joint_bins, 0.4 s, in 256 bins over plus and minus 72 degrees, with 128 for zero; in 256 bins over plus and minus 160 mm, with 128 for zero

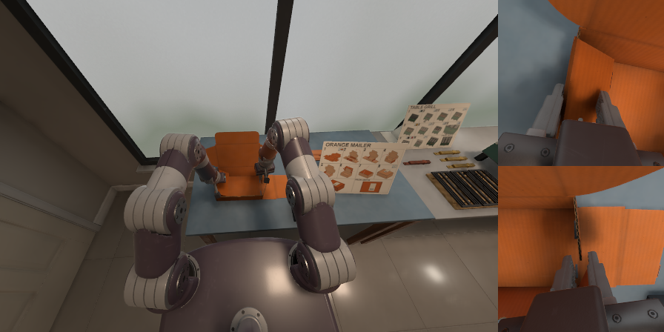R joints -8 58 3 95 -2 18 2, 517 -131 89, 11 0 -99, 12 -99 1, 20. L joints -10 45 31 90 -2 -13 9, 525 109 73, 44 -8 -90, -5 -100 7, 45. Torso joints 771. Base. Camera 17 -7 859, 60 -6 -80, -9 -100 0

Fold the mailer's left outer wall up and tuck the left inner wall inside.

128 126 128 127 130 137 75 112 128 128 128 128 128 128 128 121 128 128 128 128
